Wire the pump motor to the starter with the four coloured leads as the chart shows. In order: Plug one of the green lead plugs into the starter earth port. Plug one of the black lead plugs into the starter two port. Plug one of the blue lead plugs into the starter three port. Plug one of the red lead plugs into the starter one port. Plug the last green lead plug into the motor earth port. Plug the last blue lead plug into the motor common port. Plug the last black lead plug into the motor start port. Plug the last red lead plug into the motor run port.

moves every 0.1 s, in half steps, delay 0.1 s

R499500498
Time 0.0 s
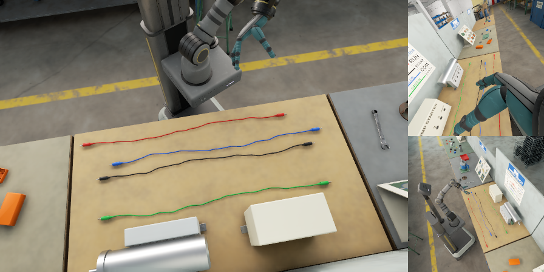C566 R528638365525549416408538495081t513490603i518589604m503590605e522657463

Rm500499500
Ri498500500m500484499
Ri496500500m500463488
Ri496500500m501453468
Ri497500500m502465463
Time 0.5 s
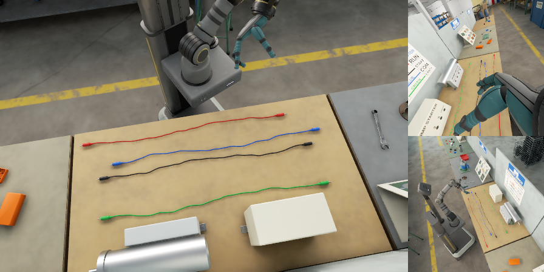C566 R528638365525549416408538495068t513490603i514589604m504552592e522657464

Rm501485474
hold
Rm500499494
hold
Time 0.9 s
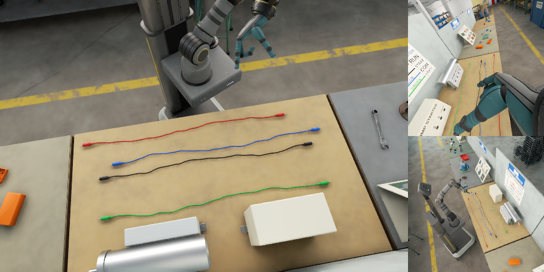C566 R528638365525549416408538495061t513489603i513589604m505537566e522657464

R499496496
R499486496e500486500
R499472496m500500499e500472500
R499456498e500456500
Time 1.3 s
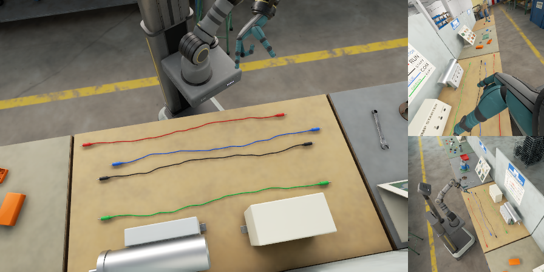C566 R528636364525549416408538495060t513489603i513589604m505536563e522655463

R499442498e499446496
R499436498e498442494
R498438497e499442496
R498442497e500444497
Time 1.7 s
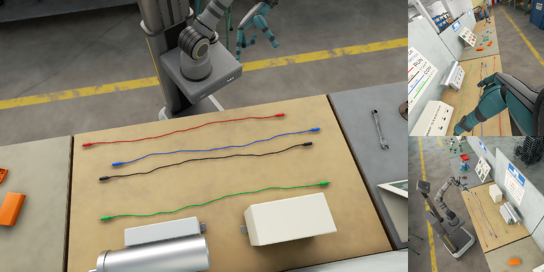C566 R528626365525549416408538495060t513489603i513589604m505536562e521646463

R500446497e500446500
R500446497e500446500
R500448497e500446500
R498446497e500446500
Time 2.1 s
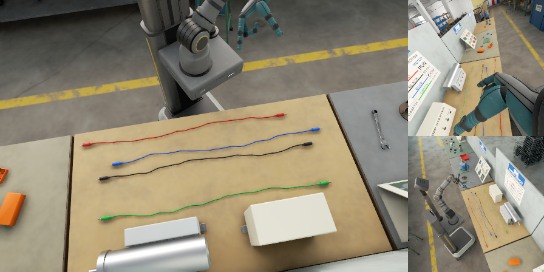C566 R528617365525549416408538495060t513489603i513589604m505536562e521637463

R498448497e501448502
R499446498e500446500
R499448498e500448500
R499450498e500448500
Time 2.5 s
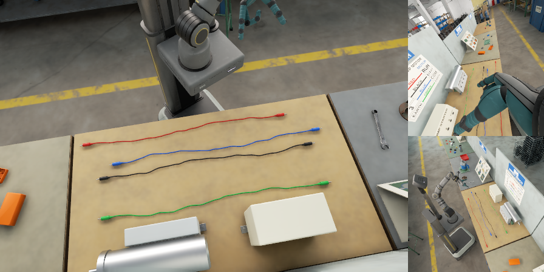C566 R528608365525549416408538495060t513489603i513589604m505536562e521628463

R499450496e500448500
R499452496e502450503
R499462496e502454506
R499478498
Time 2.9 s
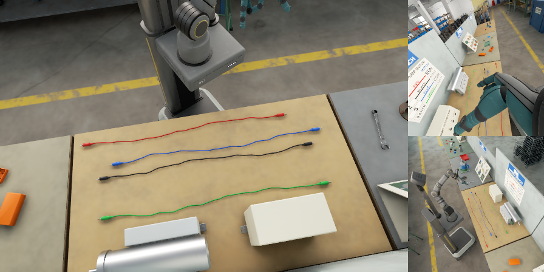C566 R528600364525549416408538495060t513489603i513589604m505536562e522620463

R499490498
hold
hold
hold
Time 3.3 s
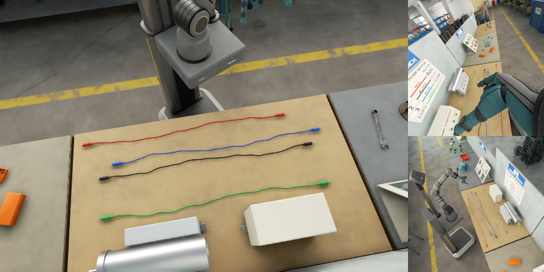C566 R528599365525549416408538495060t513489603i513589604m505536562e522618463

R507516502t500502500i500499500
R515530506t500507501i500494501
R518530506t500510499i500489496
Rt500512494i500485489
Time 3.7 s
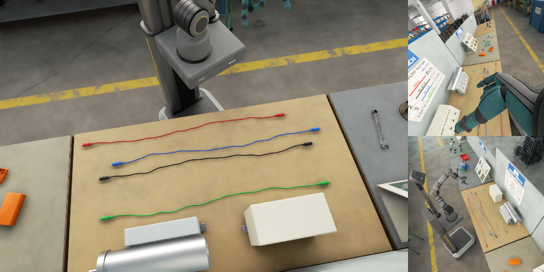C566 R530603366525549416408538495046t513498604i513578603m505536562e522620465

Rt500513487i500487487
Rt500510488i500490491
Rt500510492i501490496
Rt500509497i500497499
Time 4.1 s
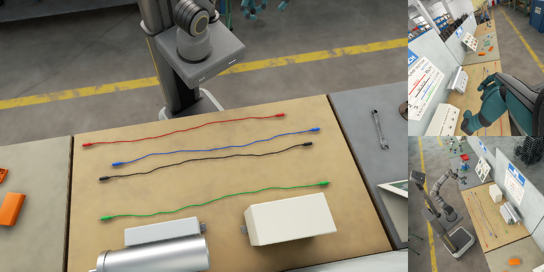C566 R530604366525549416408538495025t513512591i514563591m505536562e522621466

R498500497t500504499i500496500
Rt500503499
Rt500502500
Ri500499500
Rt500498500i500499500
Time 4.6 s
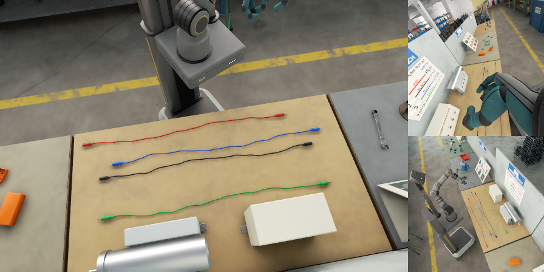C566 R530604366525549416408538495019t513517591i514561592m505536562e522621466

R501500494501496502500t501502499i501495498m500500499
R503506488504490502500t501501500i500499500m501500500
R508514478507478505500t500503500i500498500
R512522467511466507500t500500501i500502501
R521532458513450510500e470474501
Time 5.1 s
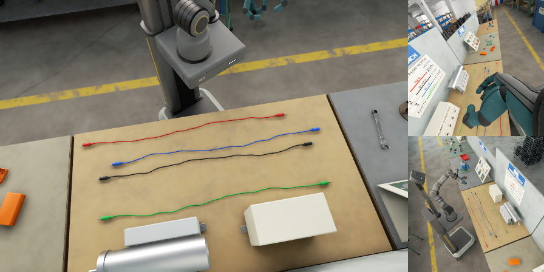C566 R531605364529551419408537490016t514518590i514559591m506536562e520619466

R528544452514438512500t500499500m499500500
R540558451512426516500
R550566450508418514500
R556558458498416504500
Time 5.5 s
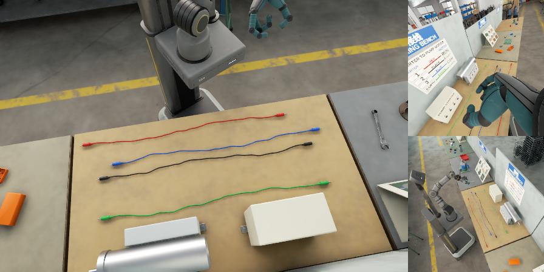C566 R537613357551560438414532460018t514518591i514560592m505536562e513612465

R559534469492426486500e412450488
R560514479486438473500e405452483
R560510483487448464500e402454473
R563524483489456463500e405458457
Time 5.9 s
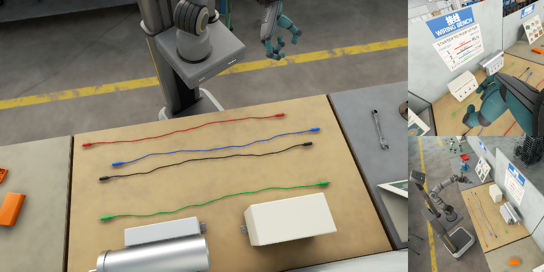C566 R548618354576553462440534428018t514518591i514560592m505536562e498604462

R569546484491460466500e413462441
R576568486494466469500e427468427
R581592493496470475500e444474416
R584616503496476482500e465480408
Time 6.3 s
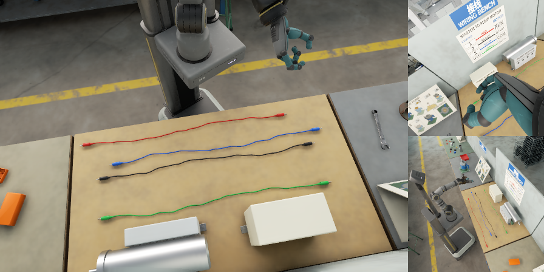C566 R560625352591536479465539415018t514518591i514560592m505536562e485599451

R582638517497480492500e486486404
R578656531497484502500e508492407
R569666545496486511500e526498413
R556670558491488517500
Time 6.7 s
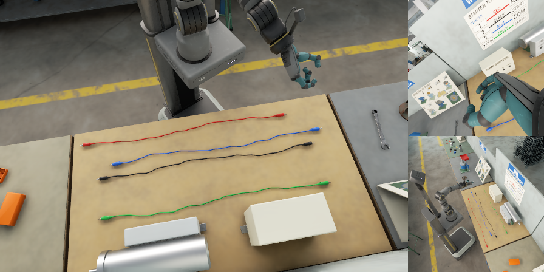C566 R574648356594531489477539411018t514518591i514560592m505536562e485597435

R540668567486488524500
R524662573481488530500e567514452
R508648575479488535500e572518466
R493632572474488535500e575520482
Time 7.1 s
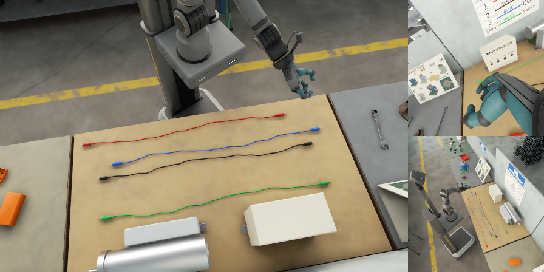C566 R580679368589546493479526406018t514518591i514560592m505536562e495599426

R484614566473488534500e571520493
R481594560472486532500e565520502
R503564569477478526500e553518512
R531536578481472518500e538512519
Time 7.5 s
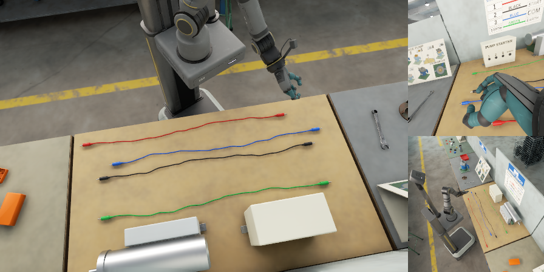C566 R578697379580560491483508402018t514518591i514560592m505536562e506602426

R546514581489468511500e523508520
R543506571491472507500e516506518
R528502549494480505500
R515502526497488502500
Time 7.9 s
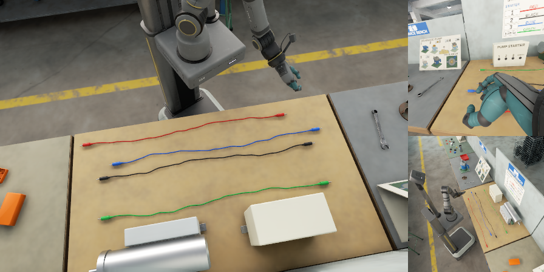C566 R584699392577564499499500400018t514518591i514560592m505536562e510603429

R506500511
hold
hold
hold
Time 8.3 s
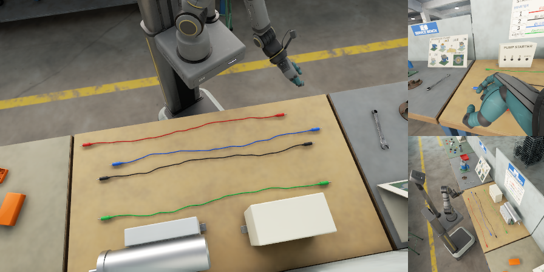C566 R585699394577564501502500400018t514518591i514560592m505536562e510603429

hold
hold
hold
R499498496
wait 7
B502498496
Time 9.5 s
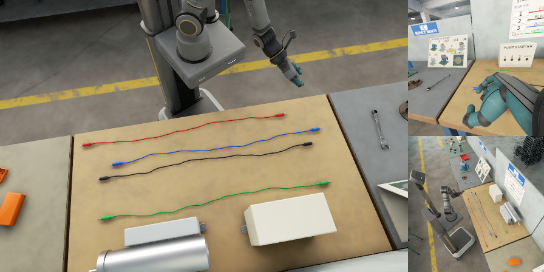C566 R585699393577564501502500400018t514518591i514560592m505536562e510603429

B510492485
B520483468
B530473451
B537465438
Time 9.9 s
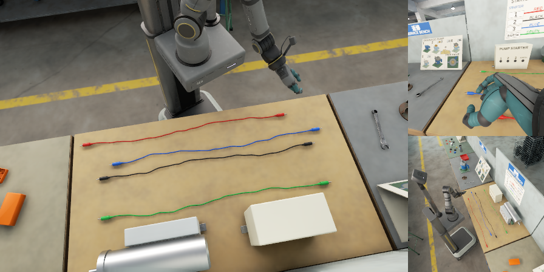C566 R579699376576564495494500400018t514518591i514560592m505536562e507603418

B543460430
B545458425
B544459426
B540462432
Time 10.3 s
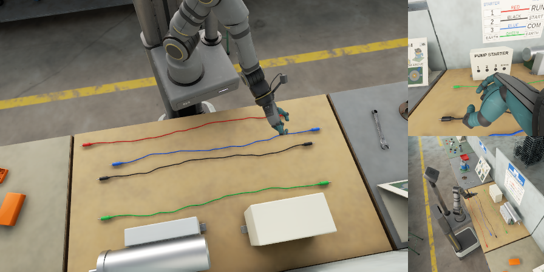C566 R555699328573564479472500404018t514518591i514560592m505536562e496603388

B535468442
B527476456
B516486473
hold
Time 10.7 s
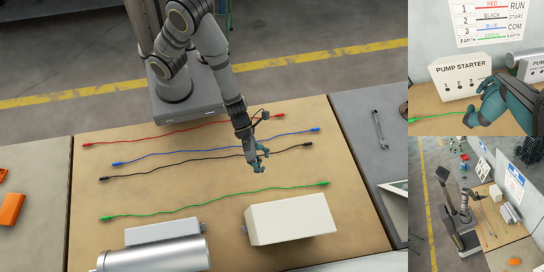C566 R540699307571564471462500408018t514518591i514560592m505536562e485603371

hold
hold
hold
hold
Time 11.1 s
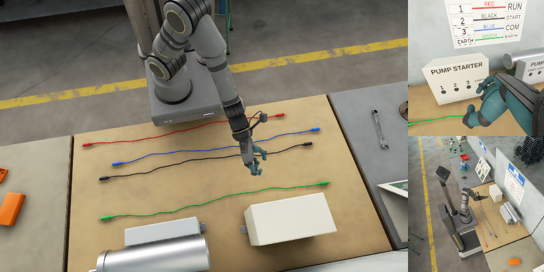C566 R540699308571564471462500408018t514518591i514560592m505536562e485603371

hold
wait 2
R522498503500490500500
R546496507500480500500
R574496510500468500500
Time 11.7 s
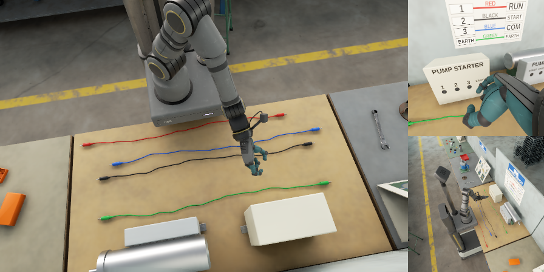C566 R543699309572564474466500406018t514518591i514560592m505536562e486603371

R589498509500462500500
R598504505500458500500
R601510499502456499500
R604518490502456499500
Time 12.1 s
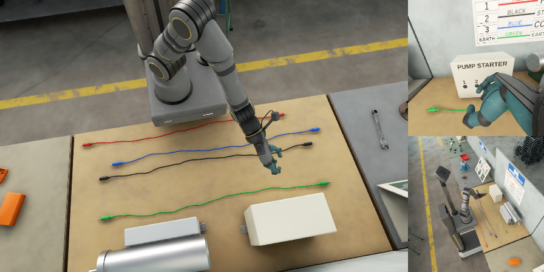C566 R559699310576565490487500401018t514518591i514560592m505536562e489606367

R602528481502456499500
R599542470500456500500
R594554461500458500500
R585560459499464498500
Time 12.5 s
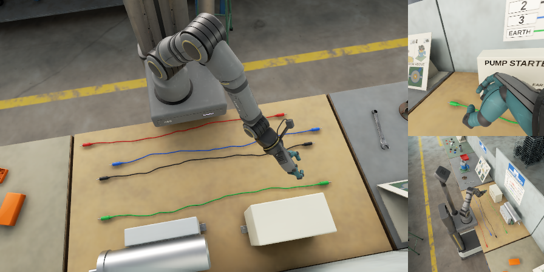C566 R578707307575565512515500401018t514518591i514560592m505536562e495615356

R576560461500470497500
R562556469500478497500
R551552475502484499500
R538544480500490500500
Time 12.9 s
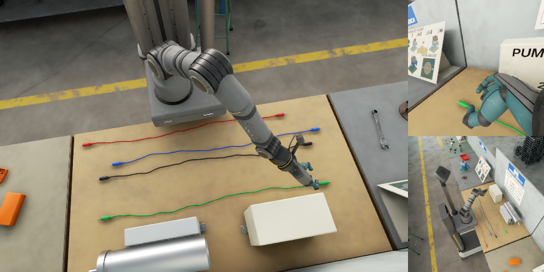C566 R588715303574564521527500404018t514518591i514560592m505536562e499629344

R528534483500494500500
R515520490
hold
R500500497
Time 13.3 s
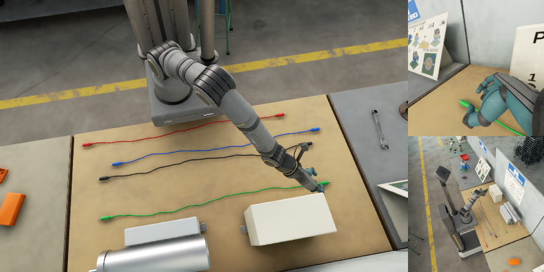C566 R592720301573564523530500404018t514518591i514560592m505536562e500635341

hold
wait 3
R520514500
R540530499
R549546497500502500500
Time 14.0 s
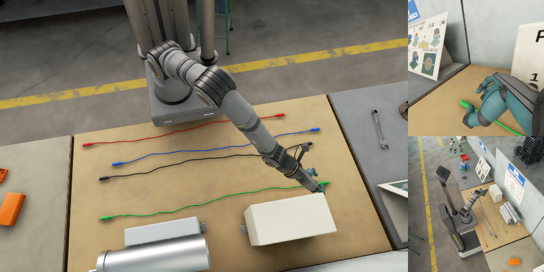C566 R595723301573564523530500405018t514518591i514560592m505536562e502638341

R542552495t500503500i500497500
R528548496499502498500t500505500i500495500
R514540499i500495500
R504524499t501503500i501495500
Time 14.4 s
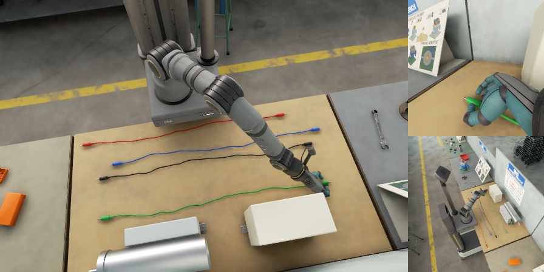C566 R600730300573564522529500404012t514522591i514556592m505536562e507648342

Rt501502500i501495500
R499502498t501502500i501495500
Rt500503500i500495500
Rt499503500i500495500
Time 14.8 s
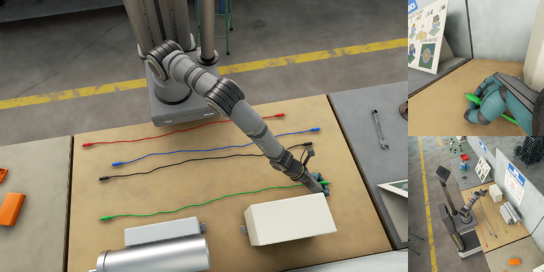C566 R600731300573564522529500404006t515524591i515550592m505536562e507649342

Rt499498500i500495500
Rt499501499i500498499
Rt500506497i501495497m500500498
Rt501511496i502493495m501500497
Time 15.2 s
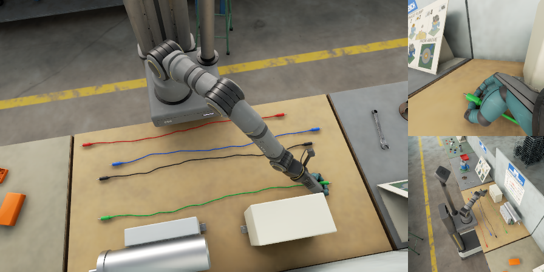C566 R600731300573564522529500404004t515525590i515548591m505536561e507649342

R498498501t501511496i502491495
R498484501t500507497i501494497m500500497
R498468501t500508496i500494496
R499452498t500507497i500495497m500500497
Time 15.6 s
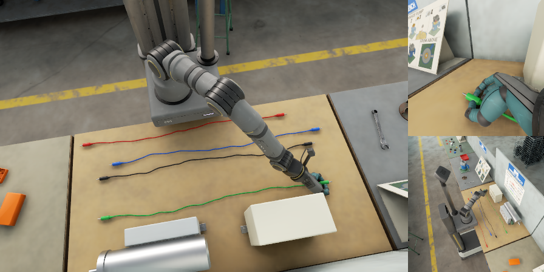C566 R600729300573564522529500404003t515526590i515547591m505537558e507647342

R499446498
R499460498t501505498m500500498
Rm500500498
R497492500t501508497i501492496m500500498
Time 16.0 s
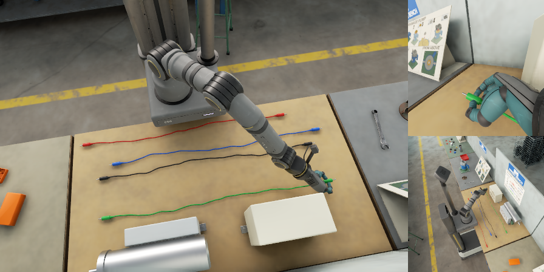C566 R601723300573564522529500404003t515526590i515548591m505537555e506642343

hold
Rt501507498m500500498
Rt501505499i501494497
R491486507500502500500t502508497i502492495
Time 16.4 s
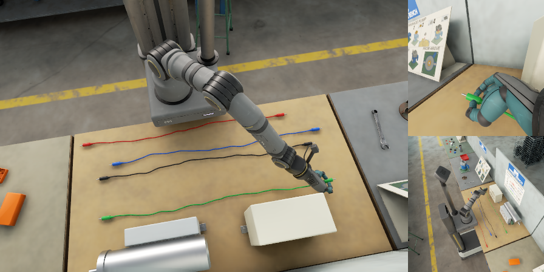C566 R600723300573564522529500404003t514527590i515547592m505537554e506642343

R475466520500504500500t502511496i502490494e498448527
R452444533501512502500
R430432540502524503500i502488493m500501499
R416434536504536505500t502513494i501486491
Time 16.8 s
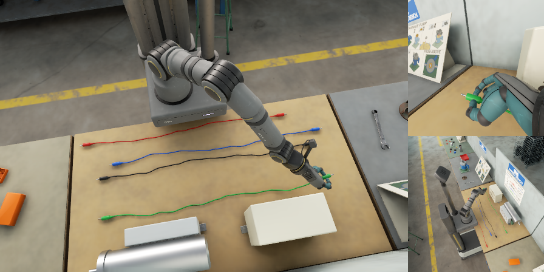C566 R593714305574565516521501402002t515528590i515547592m505538553e505631349

R414444527504544505500t503515492i503484489
R420458517504546505500t503517491i504483488
R425468511504548505500t503519489i504481485
R428476506502548506500t504521487i505479483
